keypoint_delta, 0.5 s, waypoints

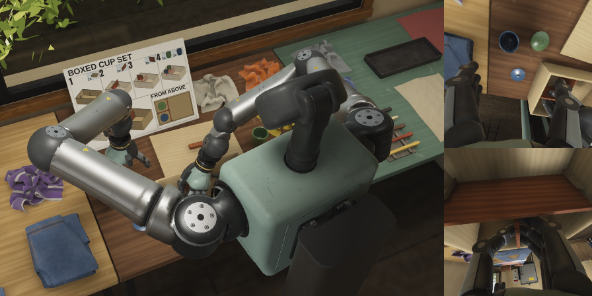R -41 1472 955, -40 87 -29, 47 -8 -88, 1, tips 0 -12 145, 23 7 146, 0 7 146, -23 7 146. L -214 1373 983, 0 100 0, 84 0 55, 126, tips 0 76 145, 23 -74 147, 0 -74 147, -23 -74 147. Base. Camera 1554, 4 78 62, 100 -5 0

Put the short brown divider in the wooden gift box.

R500500500493501512506499487t500492500i500508500m500509500r500509500 L500500500500500500500500500
